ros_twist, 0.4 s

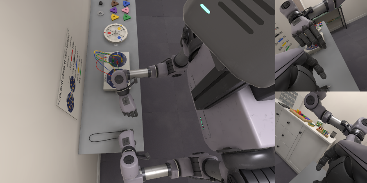R 267 -103 932, -15 26 -95, -16 94 29, 10, tips 15 29 125, 22 64 125, 5 44 74, -11 40 66, -27 37 59. L 293 26 913, -16 -13 -98, -12 99 -11, 10, tips 15 -29 124, 22 -64 126, 5 -43 74, -11 -40 66, -27 -38 59. Base. Camera 327 120 1812, -10 -37 -92, -99 14 6

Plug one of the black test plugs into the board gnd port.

right_twist: {linear: {x: 0.082, y: 0.013, z: -0.071}, angular: {x: -0.36, y: 0.50, z: -0.33}}
right_gripper: {position: 0.010}
right_thumb: {thumb_x: 0.000, thumb_y: 0.000, thumb_z: 0.000}
right_index: {index_x: 0.000, index_y: 0.000, index_z: 0.000}
right_middle: {middle_x: 0.000, middle_y: 0.000, middle_z: 0.000}
right_ring: {ring_x: 0.000, ring_y: 0.000, ring_z: 0.000}
right_little: {little_x: 0.000, little_y: 0.000, little_z: 0.000}
left_twist: {linear: {x: 0.095, y: -0.021, z: -0.124}, angular: {x: 0.21, y: 0.64, z: 0.16}}
left_gripper: {position: 0.010}
left_thumb: {thumb_x: 0.000, thumb_y: 0.000, thumb_z: 0.000}
left_index: {index_x: 0.000, index_y: 0.000, index_z: 0.000}
left_middle: {middle_x: 0.000, middle_y: 0.000, middle_z: 0.000}
left_ring: {ring_x: 0.000, ring_y: 0.000, ring_z: 0.000}
left_little: {little_x: 0.000, little_y: 0.000, little_z: 0.000}
cmd_vel: {linear: {x: 0.000, y: 0.000}, angular: {z: 0.000}}
